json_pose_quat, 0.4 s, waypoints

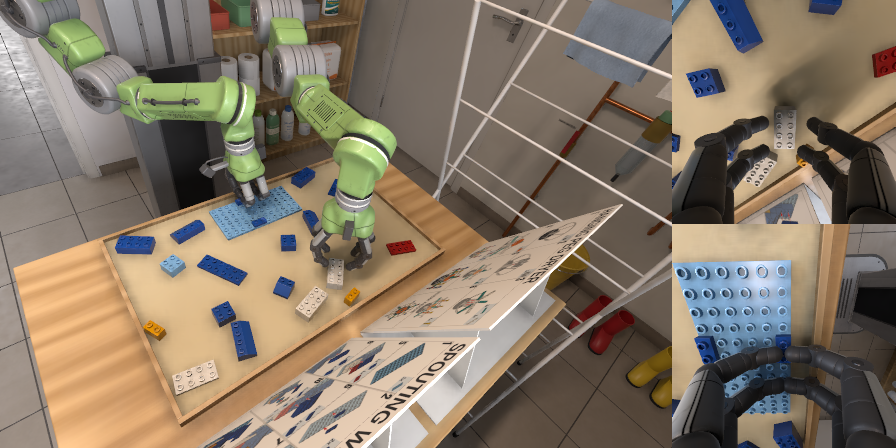R 362 -5 859, 0 11 -99, -100 0 0, 1, tips 18 -9 130, 18 9 130, -18 6 130, -18 -6 130. L 639 41 906, 0 0 -100, 66 75 0, 41, tips 18 32 146, 18 -25 146, -18 -24 146, -18 24 146. Base. Camera 933 -294 1448, -48 51 -71, 61 78 15
{"right": {"position": [0.362, -0.005, 0.859], "rotation": [0.039, -0.707, 0.705, 0.039], "gripper": 0.001, "thumb": [0.018, -0.009, 0.130], "index": [0.018, 0.009, 0.130], "middle": [-0.018, 0.006, 0.130], "ring": [-0.018, -0.006, 0.130]}, "left": {"position": [0.639, 0.041, 0.906], "rotation": [0.001, 0.352, 0.936, -0.002], "gripper": 0.041, "thumb": [0.018, 0.032, 0.146], "index": [0.018, -0.025, 0.146], "middle": [-0.018, -0.024, 0.146], "ring": [-0.018, 0.024, 0.146]}, "base": [0.000, 0.000, 0.000]}

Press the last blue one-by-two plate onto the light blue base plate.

{"right": {"position": [0.361, -0.005, 0.848], "rotation": [0.038, -0.707, 0.705, 0.041], "gripper": 0.000, "thumb": [0.018, -0.005, 0.129], "index": [0.018, 0.002, 0.127], "middle": [-0.018, 0.002, 0.127], "ring": [-0.018, -0.002, 0.127]}, "left": {"position": [0.640, 0.042, 0.906], "thumb": [0.018, 0.028, 0.146], "index": [0.018, -0.029, 0.147], "middle": [-0.018, -0.029, 0.147], "ring": [-0.018, 0.029, 0.147]}}
